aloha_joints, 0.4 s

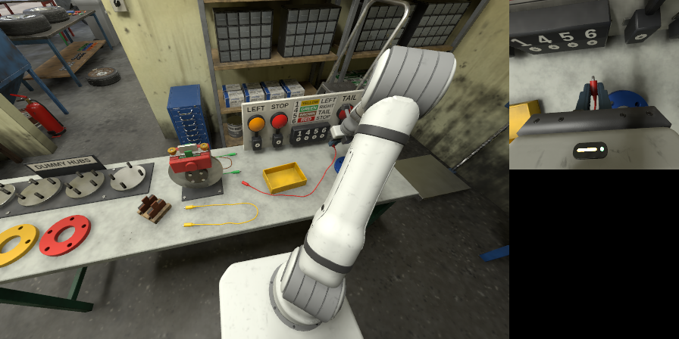R joints 38 31 100 26 34 -59, 571 -331 96, 38 1 -93, 2 -100 -1, 13. Torso joints 426. Base. Head -10 49. Camera 1 136 654, 65 -12 -75, -18 -98 0
[0.664, 0.541, 1.752, 0.452, 0.591, -1.026, 0.12, 0.426, 0.000, 0.000, 0.000, -0.181, 0.854]

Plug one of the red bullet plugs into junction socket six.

[0.620, 0.643, 1.644, 0.432, 0.579, -0.967, 0.00, 0.426, 0.000, 0.000, 0.000, -0.181, 0.854]
